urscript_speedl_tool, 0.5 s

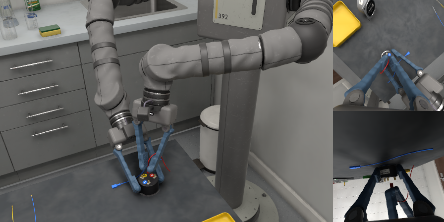R -67 626 623, 40 57 -72, 87 0 49, 50. L -61 568 622, -15 94 -31, -91 -1 42, 3. Camera 647, -2 55 84, 100 3 0

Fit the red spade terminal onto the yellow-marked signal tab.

speedl(in_tool([0.000, 0.000, 0.000, 0.00, 0.00, 0.00]), a=5) # right
rq_move(172) # right
speedl(in_tool([0.006, 0.010, 0.003, -0.24, 0.00, 0.64]), a=5) # left
rq_move(255) # left
